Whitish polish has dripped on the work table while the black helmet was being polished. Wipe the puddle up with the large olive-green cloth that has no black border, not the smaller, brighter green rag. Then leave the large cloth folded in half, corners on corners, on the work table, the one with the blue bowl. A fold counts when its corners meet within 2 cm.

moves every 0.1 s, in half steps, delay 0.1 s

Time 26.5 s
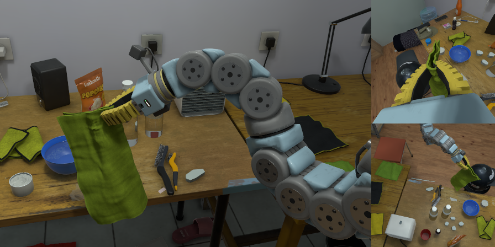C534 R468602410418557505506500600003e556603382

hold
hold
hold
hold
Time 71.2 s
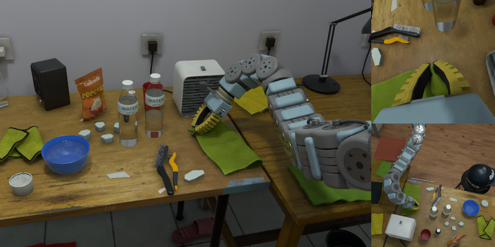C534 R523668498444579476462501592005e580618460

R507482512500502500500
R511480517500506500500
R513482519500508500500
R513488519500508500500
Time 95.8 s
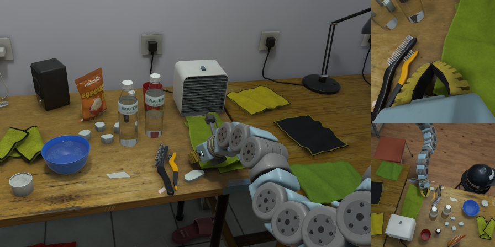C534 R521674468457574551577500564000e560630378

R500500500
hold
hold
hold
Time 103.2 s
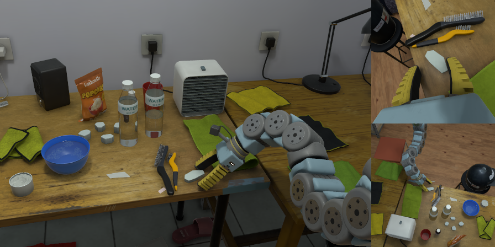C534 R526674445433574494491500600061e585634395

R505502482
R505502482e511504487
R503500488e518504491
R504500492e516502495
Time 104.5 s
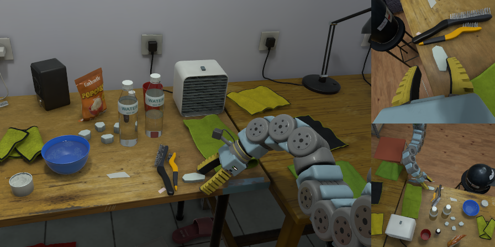C534 R527673441433574494491500600061e589635392

R482460509500502500500e517486523
R470456510500506502504e509484524
R454456510500512502500e487486515
R440458511500516502505e462488506
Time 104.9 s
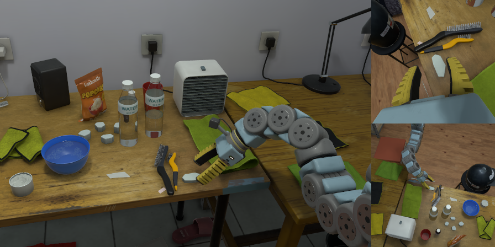C534 R523665443433574496494500600065e592632397

R425462512500518504500e448490501
R419466514500522504504e442488501
R417470514500524504500
R417468514502524504505
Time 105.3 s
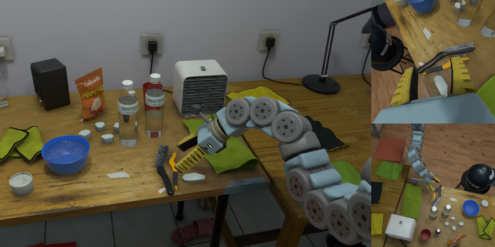C534 R507656445432573505507501600075e581629398

R417468512502524504500
R419472512500522502503
R429474512500520502500
R440476511502518504500
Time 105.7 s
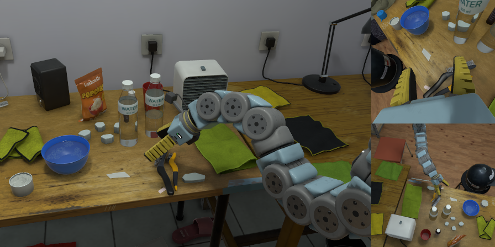C534 R489650448432572516524501597084e566626397

R460486508502512502500
R476492503502508500500
R488494503
hold
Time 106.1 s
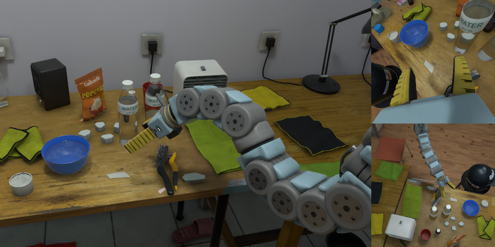C534 R479646450434571524534500594084e557623396

hold
hold
hold
hold
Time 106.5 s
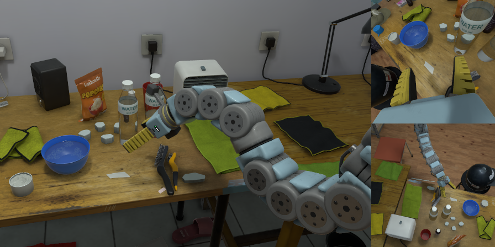C534 R479645450434571524534500594084e557623396

hold
hold
hold
hold
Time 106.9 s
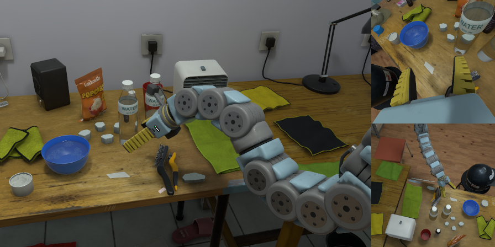C534 R479645450434571524534500594084e557623396

done
